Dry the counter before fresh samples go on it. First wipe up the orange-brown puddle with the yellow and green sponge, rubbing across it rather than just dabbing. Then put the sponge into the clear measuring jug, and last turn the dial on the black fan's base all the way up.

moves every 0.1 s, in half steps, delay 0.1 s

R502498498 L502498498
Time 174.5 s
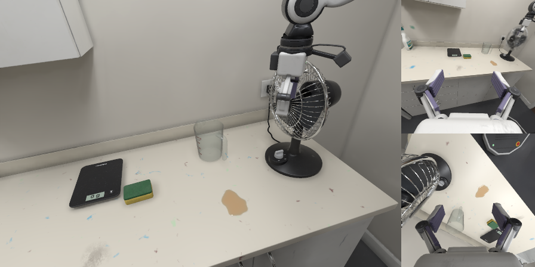C533 R551560371500600500450500413096e623479350 L431556221500516599600491501096e467491124

R498500498498504500500
R492504499494510501500
R482512499490520503500
R472518500485528504500
R464520501483532506500
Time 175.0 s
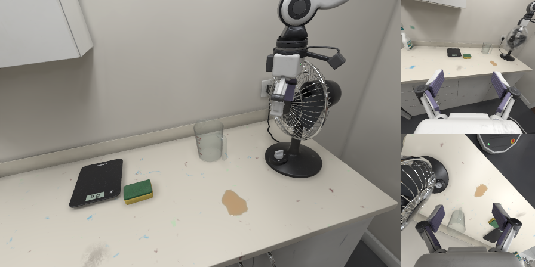C533 R548561371499600495442495419096e620478350 L431556221500516599600491501096e467491124

R460522500481534505500
R458524500481534505500
R456526500481534507500
R451526501481536507500
R449528503481536507500
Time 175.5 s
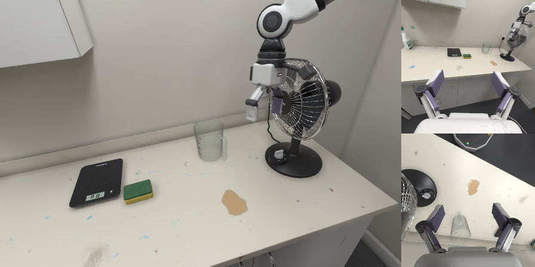C533 R537568372492598480422481441096e606477352 L431556221500516599600491501096e467491124

R445530502481534507500
R443532502481534507500
R441532502481534505500
R439530503481536505500
R437532503481536507500
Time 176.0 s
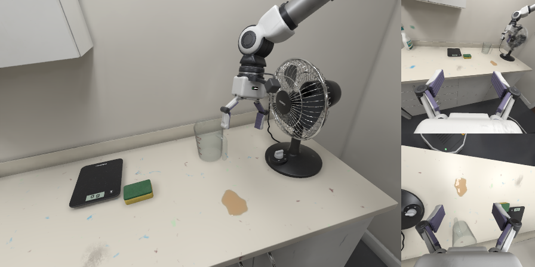C533 R523576373481593467409471470096e590481354 L431556221500516599600491501096e467491124

R437532503481536507500
R437534503481536507500
R435534505481536507500
R435534505481536507500
R433534504481536507500
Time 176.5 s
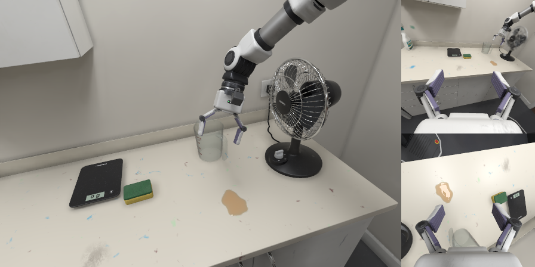C533 R506585374466586461406465504096e574488355 L431556221500516599600491501096e467491124

R433534504481536507500
R435534505483536508500
R435534505483536508500
R435532505481536507500
R435532505481536507500
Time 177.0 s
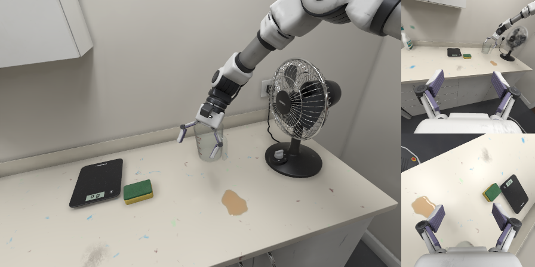C533 R489594375451577460414465537096e560499354 L431556221500516599600491501096e467491124

R437532505481536507500
R437532505481536507500
R439532505481536507500
R441532506481536507500
R443532506481538507500
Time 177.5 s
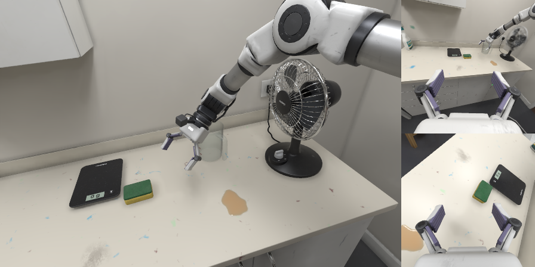C533 R472602377437569464431471567096e549512352 L431556221500516599600491501096e467491124

R445530504481538507500
R447530504481536507500
R449530505481536505500
R453530505481536505500
R457528504481536507500
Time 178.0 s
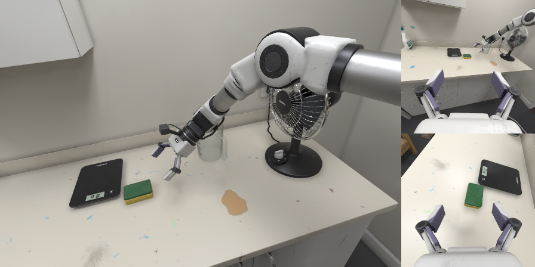C533 R458611378425561475456482588096e541524349 L431556221500516599600491501096e467491124

R461528502481536507500
R465526501483536506500
R471524502483534506500
R478520501485530504500
R486516502489524505500
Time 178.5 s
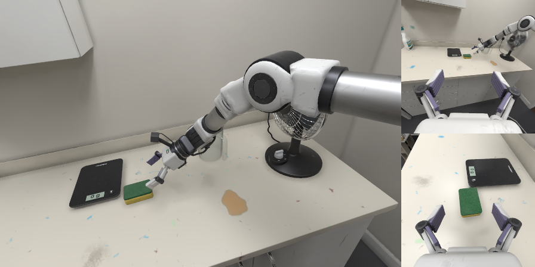C533 R448618379417555489484496599096e535533344 L431556221500516599600491501096e467491124

R492508501493514503500
hold
hold
hold
hold
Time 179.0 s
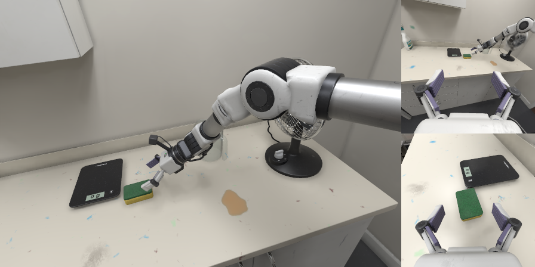C533 R446620379416553493492500600096e534536343 L431556221500516599600491501096e467491124

R504498499
R506496499
R506494499
hold
hold
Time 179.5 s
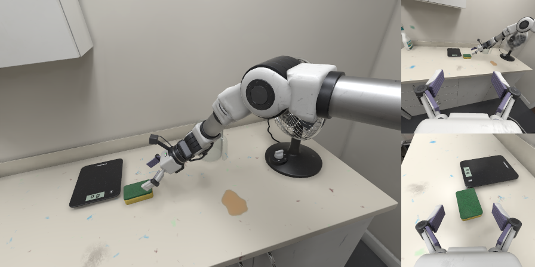C533 R447619379416553494492500600096e534535343 L431556221500516599600491501096e467491124

hold
R492518499500502500500
R482538497
R476554497
R474556498
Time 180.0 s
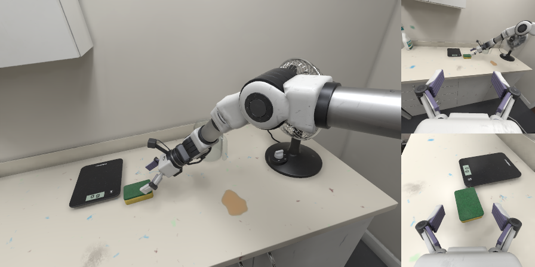C533 R444624379416553494493500600096e533540342 L431556220500516599600491501096e467491124

R480548497
R490534497
R499516496
hold
hold
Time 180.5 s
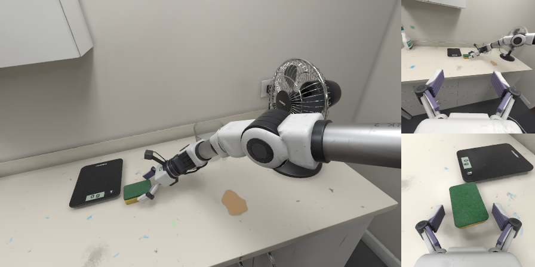C533 R440634379416553494493500600096e534560337 L431556221500516599600491501096e467491124

R505496497500502500460
R505498497500502500460
R504498499500500502460
R506498499500500502464
R507498497500500500500
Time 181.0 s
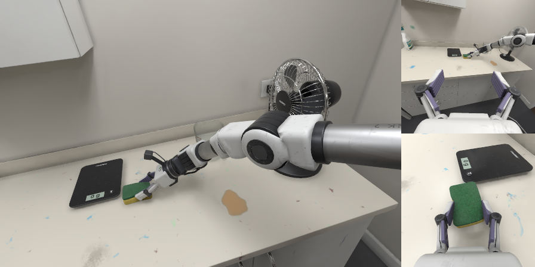C533 R440634379415553494493500600049e534560337 L431556220500516599600491501096e467491124

R505500497500500500497
hold
hold
hold
hold
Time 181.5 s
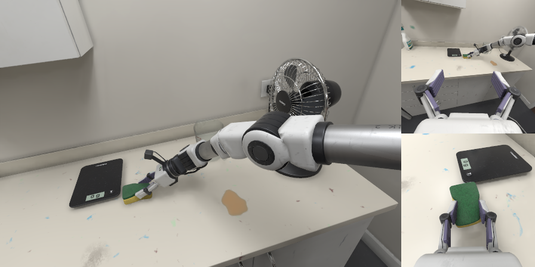C533 R440634379415553494493500600044e534561337 L431556220500516599600491501096e467491124

R505492497499502492500
R504482499501506482500
R506472501502510472500
R512464502503512466500
R522458501505514464500
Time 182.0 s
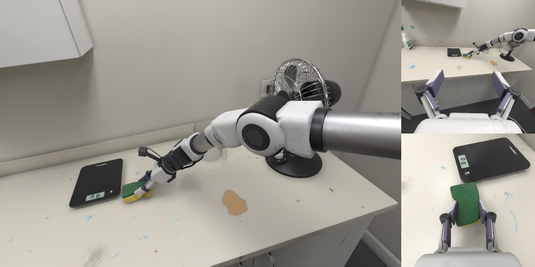C533 R440631379423563499498500600044e531552337 L431556221500516599600491501096e467491124

R532458503507518465500
R542464502511522467500
R550470503514526472500
R560474503518528476500
R567476500519528482500
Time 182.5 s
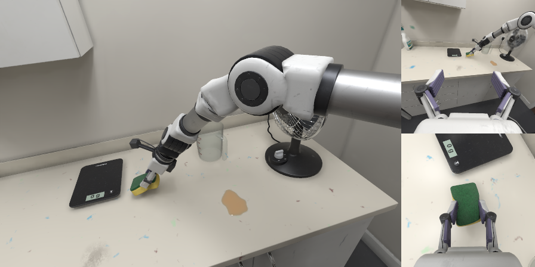C533 R448623381443581517515490598044e527529335 L431556220500516599600491501096e467491124

R559482496516522490500
R551492495511516495500
R549498495508512497500
R545500494508510499500
R543498494508508501500
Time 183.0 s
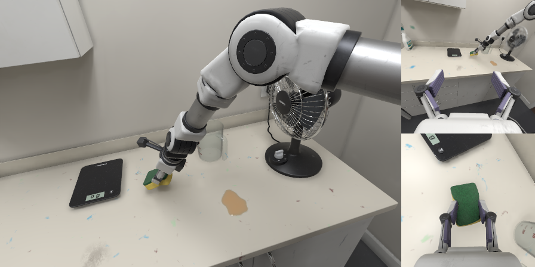C533 R459619381453581534530478593044e527516333 L431556220500516599600491501096e467491124

R545498494508508501500
R565498497509510505500
R591498497511514510500
R612502496510514516500
R618506497505510519500
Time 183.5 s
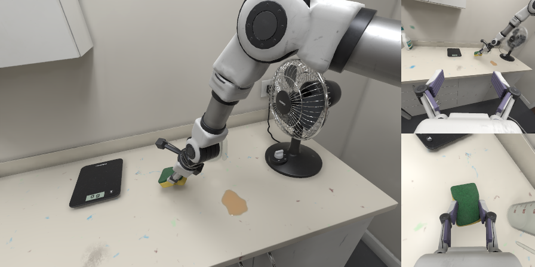C533 R474619380452576545539473588044e531508335 L431556220500516599600491501096e467491124

R616512496499506522500
R616516496495502523500
R614518496492498525500
R614518496490496527500
R616518496492498529500
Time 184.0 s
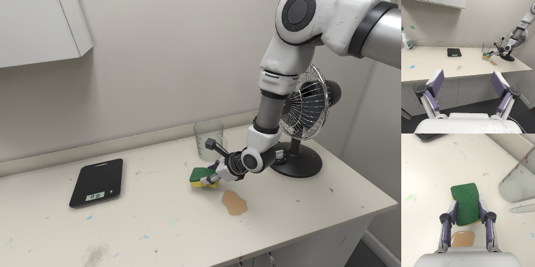C533 R502622378439566544546483587044e550508352 L431556220500516599600491501096e467491124

R616518494492498529500
R604518493494498525500
R588520494495498521500
R559518498496500514500
R528508500
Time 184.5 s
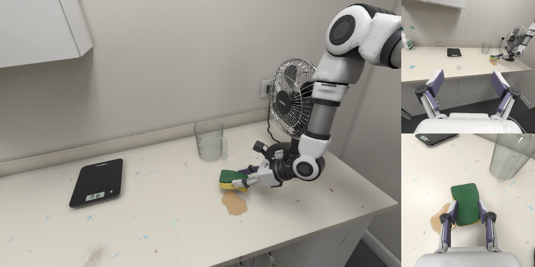C533 R526626377426554539546499589044e582520368 L432556221500516599600491501096e467491124

hold
hold
hold
R502520498
R501540494
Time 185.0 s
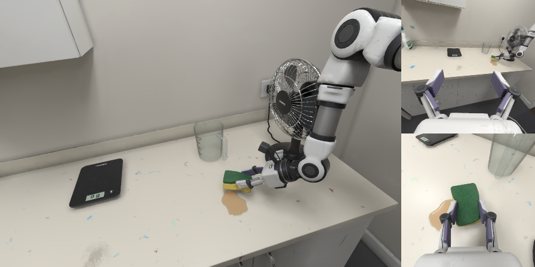C533 R528627377425553539547500589044e586522369 L431556221500516599600491501096e467491124

R495542489
R492528485
R488512472
R482506457
R472504441
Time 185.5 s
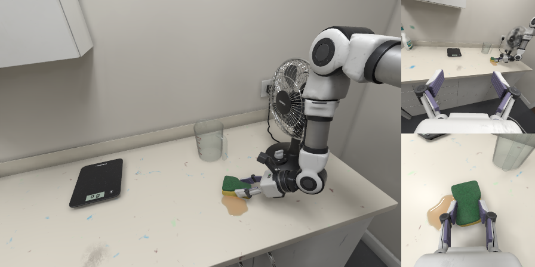C533 R526634373425553540547500588044e574528367 L431556221500516599600491501096e467491124

R465502432
R464502430
R466502430
R471502437
R479502448
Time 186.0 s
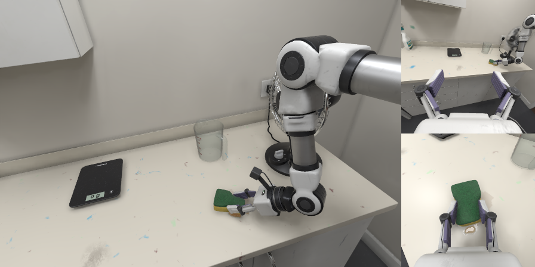C533 R518634358425553540547500588044e554530358 L431556221500516599600491501096e467491124

R507502481
R538500518
R557502553
R562502572
R554502574
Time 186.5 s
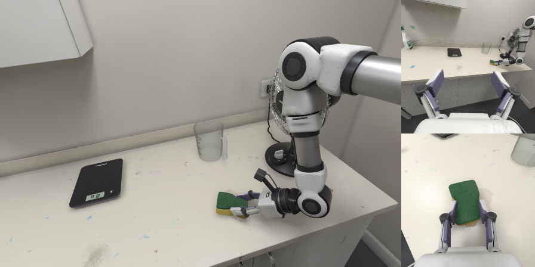C533 R523634359425553539546500589044e556531359 L431556220500516599600491501096e467491124

R540502562
R513500524
R488500484
R472500454
R466502441
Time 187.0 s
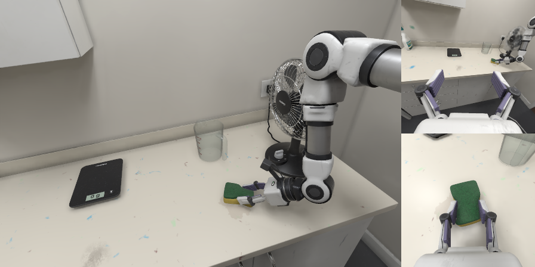C533 R527634366425553539546500589044e570530365 L432556221500516599600491501096e466491125

R467502437
R467500437
R472500439
R475498446
R477488452
